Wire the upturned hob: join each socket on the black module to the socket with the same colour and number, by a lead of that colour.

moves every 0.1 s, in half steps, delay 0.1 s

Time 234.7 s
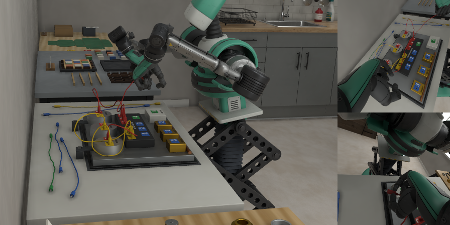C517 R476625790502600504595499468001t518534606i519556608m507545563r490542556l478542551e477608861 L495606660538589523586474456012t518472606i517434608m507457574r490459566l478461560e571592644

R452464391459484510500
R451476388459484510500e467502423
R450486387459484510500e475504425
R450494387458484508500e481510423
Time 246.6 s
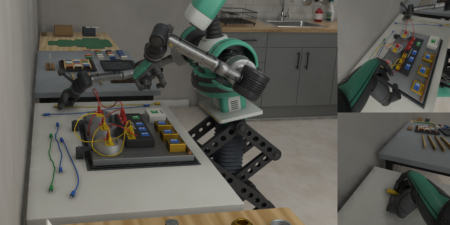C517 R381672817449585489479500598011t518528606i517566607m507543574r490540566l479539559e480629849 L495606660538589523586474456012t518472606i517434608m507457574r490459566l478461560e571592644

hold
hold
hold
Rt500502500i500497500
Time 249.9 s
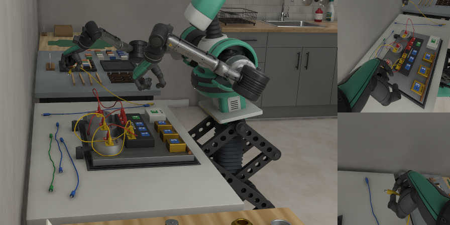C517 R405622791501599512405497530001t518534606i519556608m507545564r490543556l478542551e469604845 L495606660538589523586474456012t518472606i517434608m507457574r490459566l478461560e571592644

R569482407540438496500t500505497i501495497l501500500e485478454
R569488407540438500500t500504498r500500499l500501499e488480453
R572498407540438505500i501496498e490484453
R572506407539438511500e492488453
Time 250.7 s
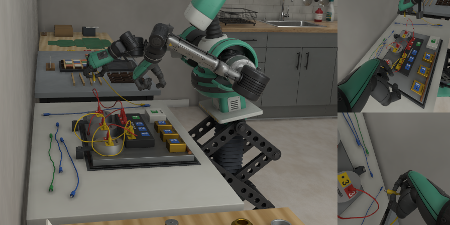C517 R433622753458575551420496440001t518534606i519556608m507545564r490543557l478541552e466599826 L495606660538589523586474456012t518472606i517434608m507457574r490459566l478461560e571592644

R535576448520458519500t501505498i501495498r500500499
R516580472510476512500t501506497i501494497l501501499
R501564489503488504500t501507497
R496542500500496500500t500504498i500496498m500501499e502512505
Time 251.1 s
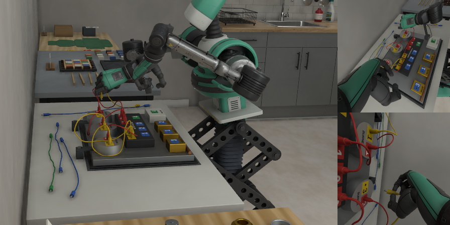C517 R439637743436561546440496420001t518534606i519556608m507545564r490543557l478542551e466604824 L495606660538590523586474456012t518472606i517434608m507457574r490459566l478461560e571592644

R496520504
Rm499500500
Rm500499501r500500501l500499501
hold
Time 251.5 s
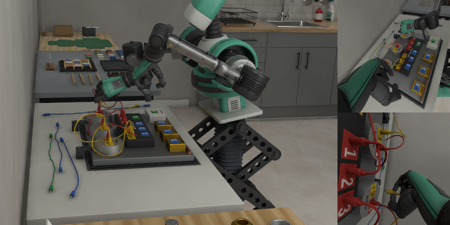C517 R438641743435561545440496420001t518534606i519556608m506545563r490543556l478542551e466605824 L495606660538590523586474456012t518472606i517434608m507457574r490459566l478461560e571592644

hold
hold
R500520500502500510500
R500538500503502517500
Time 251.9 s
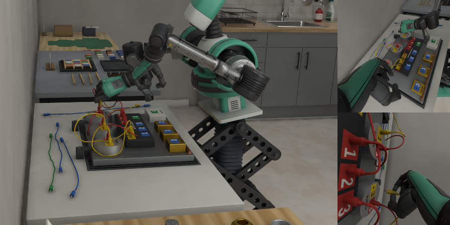C517 R438642743434560545440495420001t518534606i519556608m507544564r490543557l478541552e466605824 L495606660538590523586474456012t518472606i517434608m507457574r490459566l478461560e571592644

R501540498503502515500
R501528498504500511500
R500520500
R500514500
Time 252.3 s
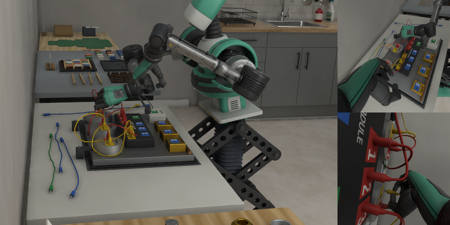C517 R438649743429553547441492420001t518534606i519556608m507544564r490543557l478541552e467609822 L495606660538589523586474456012t518472606i517434608m507457574r490459566l478461560e571592644

R500510500
R500508500
hold
R499504502500500500500t501505498i501495497r500500499
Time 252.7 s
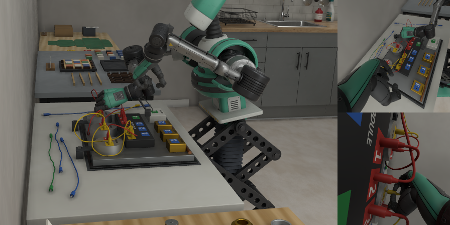C517 R438650743429553547441492420001t517535606i519556608m507544564r490543557l478541552e467609822 L495606660538590523586474456012t518472606i517434608m507457574r490459566l478461560e571592644

Ri501494497l500501499
Rt502506497i502493496m500501499
R500504500t502510495i502490494
R502510501496500500500t503518489i504483488m500500501r500500501l501499501
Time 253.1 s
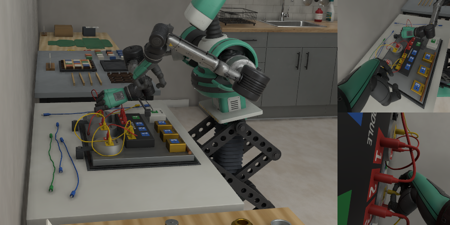C517 R438650743429553547441491420001t517535606i519556608m507545563r490543556l478542551e467609822 L495606660538590523586474456012t518472606i517434608m507457574r490459566l478461560e571592644

R504516500491500500500t504526482i505476481
R502520501491500500500m500500501r500501500l501500500
R500522500490500502500t505527482i506475480m500500499e501506507
R500524500488498501500l500501499
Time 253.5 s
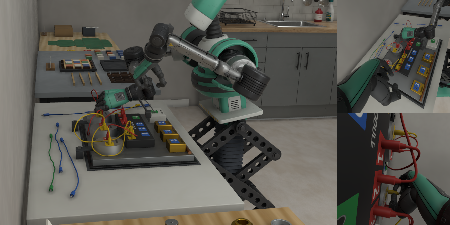C517 R438652743429555543441485421000t515536605i519556608m507545564r490543557l479541552e467611823 L496606661538590523586474456012t518472606i517434608m507457574r490459566l478461560e571592644

R500526500491498500500t507526482i506475479r500500499
R500520500
R499520502499500497500
hold
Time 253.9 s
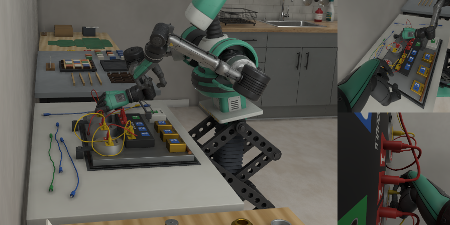C517 R439653743428557539441480422000t514536605i518557608m507545563r490543556l478542551e468612825 L496606661538590523586474456012t518472606i517434608m507457574r490459566l478461560e571592644

hold
R498524499
hold
R500510500500500500500
R500498500t507520487i505479485
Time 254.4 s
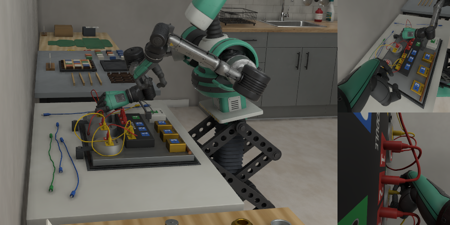C517 R439653743428557539441480422000t513537605i518557608m507545563r490543556l478542551e468612825 L496605661538590523586474456012t518472606i517434608m507457574r490459566l478461560e571592644

R500494500t502507497i501492496
Rt499500500i500501500
Rt499499499
Rt499498499i500503500
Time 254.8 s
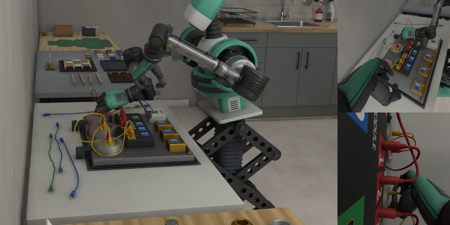C517 R439652743428558539441481422001t513535606i518557609m507545563r490543556l478542551e468612825 L495606660538589523586474456012t518472606i517434608m507457574r490459566l478461560e571592644

Rt500497499i500503500
Rt500494501i499507499m500500502r500499501l500499501
Rt503494501i499508499m500499506r500500503l500500503
Rt503496501i499505499m500498507r500498506l500499504
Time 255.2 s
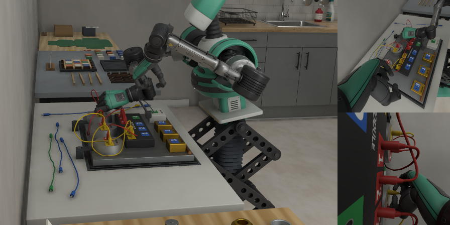C517 R439652743428557540441480422008t513531606i518563608m507544564r490543557l478541551e468612825 L495606660538590523586474456012t518472606i517434608m507457574r490459566l478461560e571592644

Rt504499501m499499507r500499504l501497504
Rt502500500m499500505r500497504l501498505
R507492495m500501504r500498503
R515482488r500499503
